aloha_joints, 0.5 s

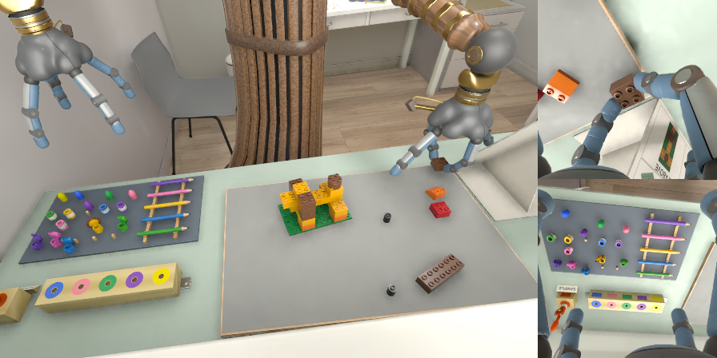R joints 35 43 -88 100 43 -98 -30, 586 -39 269, 0 0 -100, 0 100 0, 195, tips 0 -110 179, 109 0 179, 0 109 179, -109 0 179. L joints -15 -32 64 91 29 -78 1, 109 659 55, 0 0 -100, -61 -79 0, 28, tips 0 24 178, 143 0 160, -1 -24 179, -143 0 160. Torso joints 612. Base. Camera 807 642 595, -55 -45 -71, -56 82 -9
[-0.262, -0.554, 1.118, 1.595, 0.508, -1.355, 0.012, 0.14, 0.000, 0.024, 0.178, 0.143, 0.000, 0.160, -0.001, -0.024, 0.179, -0.143, 0.000, 0.160, 0.617, 0.746, -1.539, 1.741, 0.756, -1.716, -0.524, 1.00, 0.000, -0.110, 0.179, 0.109, 0.000, 0.179, 0.000, 0.109, 0.179, -0.109, 0.000, 0.179, 0.612, 0.000, 0.000, 0.000]

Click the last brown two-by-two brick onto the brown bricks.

[-0.253, -0.651, 1.151, 1.874, 0.592, -1.571, 0.017, 0.06, 0.000, -0.002, 0.163, 0.128, 0.000, 0.170, 0.000, 0.012, 0.154, -0.128, 0.000, 0.170, 0.616, 0.747, -1.538, 1.741, 0.757, -1.718, -0.523, 1.00, 0.000, -0.110, 0.179, 0.109, 0.000, 0.179, 0.000, 0.109, 0.179, -0.109, 0.000, 0.179, 0.612, 0.000, 0.000, 0.000]
